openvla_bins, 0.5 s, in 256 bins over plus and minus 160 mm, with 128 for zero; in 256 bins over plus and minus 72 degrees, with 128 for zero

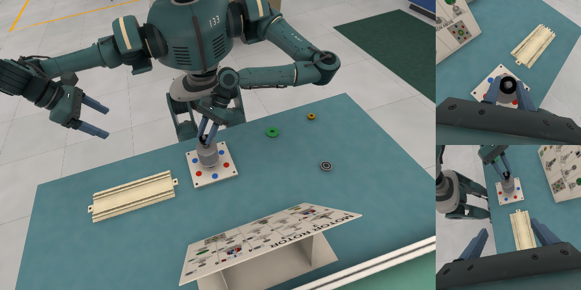R -318 -65 649, 58 38 72, 29 74 -61, 91. L -45 -26 789, -36 86 36, -72 -50 48, 32. Base. Camera 1591, -11 -60 -79

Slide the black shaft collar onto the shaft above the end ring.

128 128 128 128 128 128 210 129 136 139 128 128 128 0 128 128 128
